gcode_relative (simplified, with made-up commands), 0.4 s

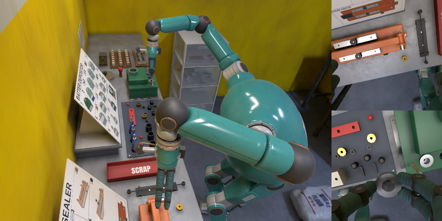R 521 -270 210, 0 1 -100, 9 -100 -1, 27, tips 0 -22 145, 12 22 147, -12 22 146. L 394 464 301, 0 0 -100, 0 -100 0, 126, tips 0 75 145, 12 -74 147, -12 -74 147. Base. Camera 397 858 862, 2 -78 -63, -99 -8 7

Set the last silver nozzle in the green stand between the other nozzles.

T1 G91 G1 X15.7 Y-99.7 Z-13.4 A0.1 B0.0 C-1.7 S11.5
